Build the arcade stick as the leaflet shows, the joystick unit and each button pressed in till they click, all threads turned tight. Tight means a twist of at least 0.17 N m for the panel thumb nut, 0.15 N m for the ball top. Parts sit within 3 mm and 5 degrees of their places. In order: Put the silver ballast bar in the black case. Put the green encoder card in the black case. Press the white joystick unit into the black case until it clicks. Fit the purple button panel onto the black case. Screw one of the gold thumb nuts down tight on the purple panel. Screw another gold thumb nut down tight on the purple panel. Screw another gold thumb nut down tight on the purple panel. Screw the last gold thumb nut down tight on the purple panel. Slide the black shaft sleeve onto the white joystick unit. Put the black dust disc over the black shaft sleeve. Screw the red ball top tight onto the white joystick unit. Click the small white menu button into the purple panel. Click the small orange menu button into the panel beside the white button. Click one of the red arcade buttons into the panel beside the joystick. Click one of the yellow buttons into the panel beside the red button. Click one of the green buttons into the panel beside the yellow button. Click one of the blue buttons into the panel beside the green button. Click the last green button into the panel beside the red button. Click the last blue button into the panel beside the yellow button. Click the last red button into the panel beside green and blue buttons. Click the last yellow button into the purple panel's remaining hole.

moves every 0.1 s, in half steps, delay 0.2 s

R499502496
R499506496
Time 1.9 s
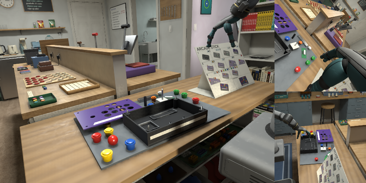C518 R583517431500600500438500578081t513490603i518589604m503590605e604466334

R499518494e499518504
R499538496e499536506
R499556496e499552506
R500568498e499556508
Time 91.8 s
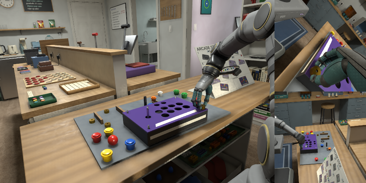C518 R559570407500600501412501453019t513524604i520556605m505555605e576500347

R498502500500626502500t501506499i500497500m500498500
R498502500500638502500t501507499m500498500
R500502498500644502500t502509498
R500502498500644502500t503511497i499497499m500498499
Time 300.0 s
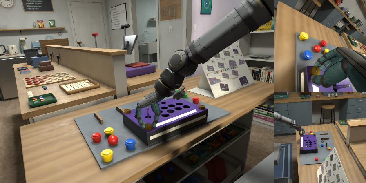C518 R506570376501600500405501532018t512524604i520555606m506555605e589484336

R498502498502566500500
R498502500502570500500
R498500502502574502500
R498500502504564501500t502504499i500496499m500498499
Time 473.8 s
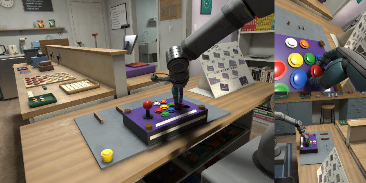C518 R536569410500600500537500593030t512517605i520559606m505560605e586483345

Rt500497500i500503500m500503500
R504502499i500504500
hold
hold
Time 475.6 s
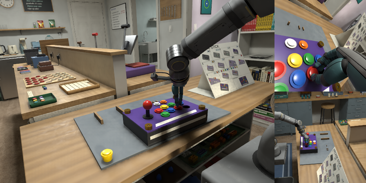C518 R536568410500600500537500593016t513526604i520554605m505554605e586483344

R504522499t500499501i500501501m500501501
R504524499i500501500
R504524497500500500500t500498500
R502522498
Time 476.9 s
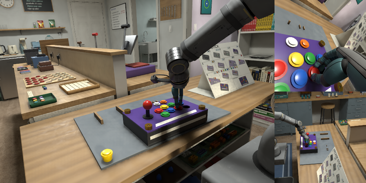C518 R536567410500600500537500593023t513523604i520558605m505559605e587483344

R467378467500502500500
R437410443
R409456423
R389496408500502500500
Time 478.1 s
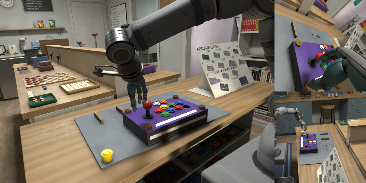C518 R496555378501600500540499592043t513512605i520568605m505567605e567488346

R400568414500502502500
R423578435
R453578459
R479562479
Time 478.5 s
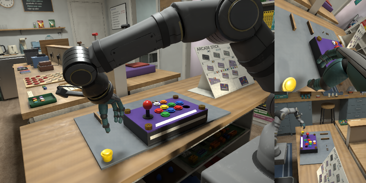C518 R476565361501600500542499591043t513512605i520568605m505567605e545502343

R495538491
hold
hold
hold
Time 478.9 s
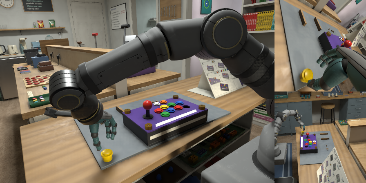C518 R473573359500600500542500591043t513512605i520568605m505567605e541506342

hold
hold
hold
R504500501
hold
R506500501
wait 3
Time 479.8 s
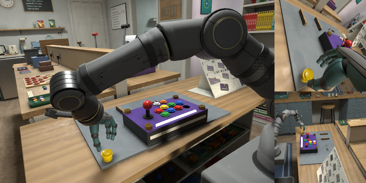C518 R473573359500600500541500591043t513512605i520568605m505567605e542506342

R504524499500502500500
R504546501t500505500i500497500m500497500
R504558501t500507500i500492500m500492500
R504552501i500490500
R504536499t500505500i500495500
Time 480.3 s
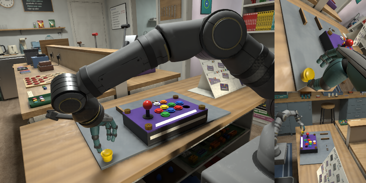C518 R473577359500600500542500591040t513513605i520566605m505566605e540507342

Rt500505500i500496500m500496500
Rt500503500i500499500m500499500
Rt501507498i499496499m500497499
Rt501512497i499494499m500495498
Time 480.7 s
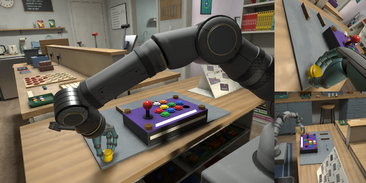C518 R473582359500600500542500591030t512517605i520560605m505560606e539509342

Rt501513497m500494498
Ri499493499m500494498
hold
R504486499
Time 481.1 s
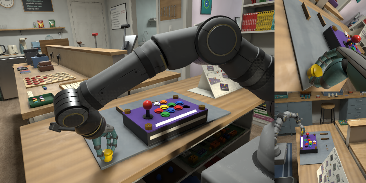C518 R473582359500600500542500591028t513519604i520559605m505559605e539509342

R504460499
R504422499
R504384499500502500500
R513362506500504500500
R527354516
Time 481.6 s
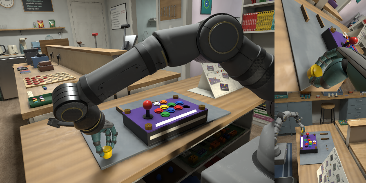C518 R473575359500600500542500591028t512518604i520559605m505559605e542506342

R554372536500506500500
R586406558500506500500
R611448578500508500500
R627482590500508500500
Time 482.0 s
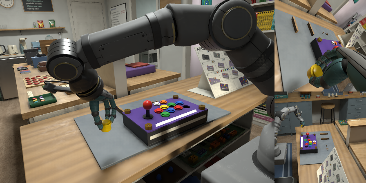C518 R477553362500600500544500590028t513518604i520559605m505559605e550498343

R634504595500508500500
R638514596
R638518596500508498500
R638518596
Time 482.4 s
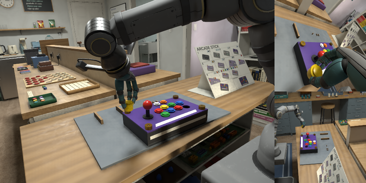C518 R496549376499600500548500588028t513518604i520559605m505559605e567488345

R636518596500508498500
R636518596500508500500
R636518596500508500500
R638518596500508500500
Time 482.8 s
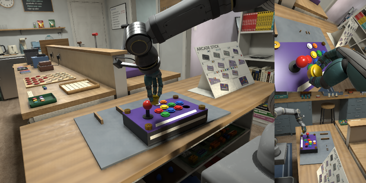C518 R517552392500600500551500586028t513518604i520559605m505559605e581484344

R629528589
R615544579502506500500
R588560559
R556566538502504500500
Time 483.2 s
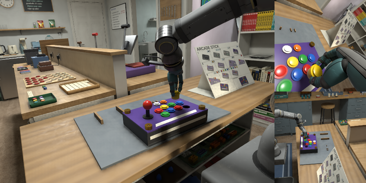C518 R537555407500600499554501584028t513518604i520559605m505559605e590483342

R531556517
R513536506
hold
hold
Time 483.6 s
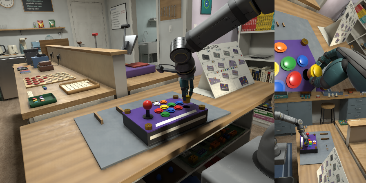C518 R546565413500600500556500583028t513518604i520559605m505559605e588483344

hold
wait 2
R500510500
R498520502t502509498i499495499m500496499
R498528502t501503500i500498500m500499500
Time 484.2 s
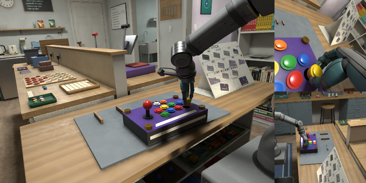C518 R546566413500600500556500583028t513518604i520559605m505559605e588483344

R500530500t500499500i500501500m500501500
R502524500t499499500i500501500
Rt499498500i500502500m500502500
Rt500498500i500502500m500503500
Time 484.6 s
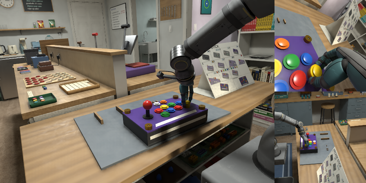C518 R546570413500600500556500583031t513517605i520560606m505560605e586483346

Rt500497500i500503500m500503500
Rt500498500i500503500
Rt500499500
hold
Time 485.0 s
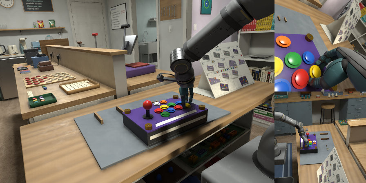C518 R546571413500600500556500583035t513515605i520562606m505563605e585483346

hold
R502492500
R502482500t500504500i500496500m500497500
R502480500t500506500i500494500m500492500
R504484499i500494500m500495500
Rt500505500i500493500m500495500
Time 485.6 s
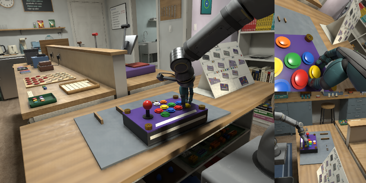C518 R545569414500600500556500583034t513516605i520562606m505562605e586483345

Rt500505500i500494500m500496500
Rt500505500
Rt500502499i500497499m500499499
R502504500t500506499i499496499m500497499
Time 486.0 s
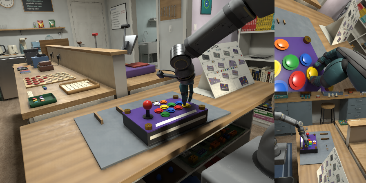C518 R546568414500600500556500583021t513522605i520555606m505555605e587483345

R502506498t500501500i500499500m501500500
R502512498t500505499i500498499m500498500
R504516497t500499500i500502500m500500501
R504522499
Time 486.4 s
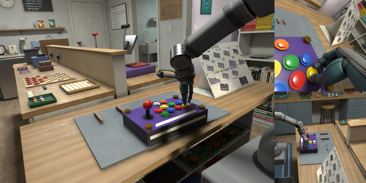C518 R546568414500600500556500583014t513526604i520552605m505554605e587483345

R504524499t500498501
hold
R502520498m500502502
hold
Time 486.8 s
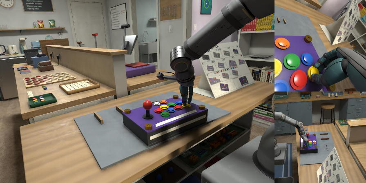C518 R546570414500600501556500583015t513525604i520553605m505552603e586483346

Rm501503503
hold
R501518496498500500500
R501506496t500493500i500506500m501511504
R502484498t500486500i500512500m500519504
R497460494498496500500t500477499i500517500m500528503
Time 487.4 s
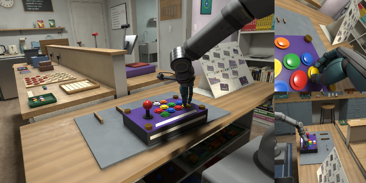C518 R546570414500600500556500583016t513525604i520554605m506552603e585483346

R491438491500492500500t500480499i500517500m500526500
R481426481500488500500t500489499i500512500m500510498
R471428472500484500500t500496500m500499499
R465430467500482500500
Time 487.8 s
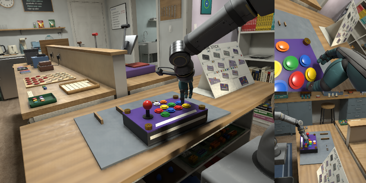C518 R544562413500600500553500585062t513503604i520573605m506581606e589483343

R460432466500480500500
R458434464500480500500t500501500
R458434464498480500500
R460440466498480500500
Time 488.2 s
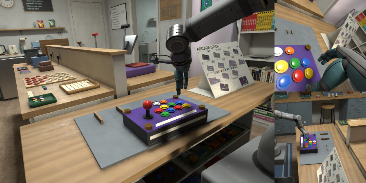C518 R538551407500600500544500590061t513502604i520575605m506576606e593483340

R467448471498482500500
R479462479500488500500
hold
hold
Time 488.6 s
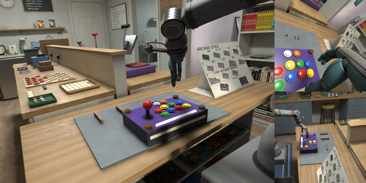C518 R532543403500600499536500593060t513503604i520575605m506576606e594483339

hold
hold
R502502500
hold
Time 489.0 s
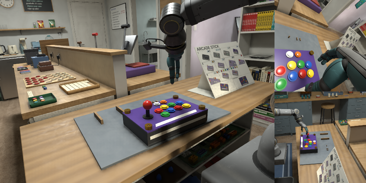C518 R531541402501600500534500594060t513503604i520575605m506576606e594483339

hold
hold
hold
hold
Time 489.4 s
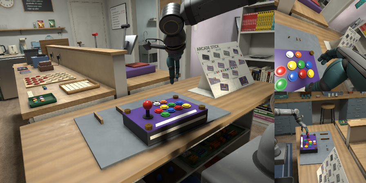C518 R531541402501600500534500594060t513503604i520575605m506576606e594483339

hold
hold
hold
hold
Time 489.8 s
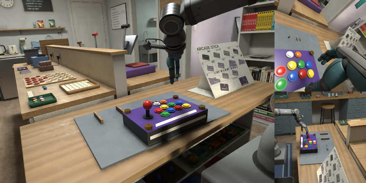C518 R531541402501600500534500594060t513503604i520575605m506576606e594483339

done
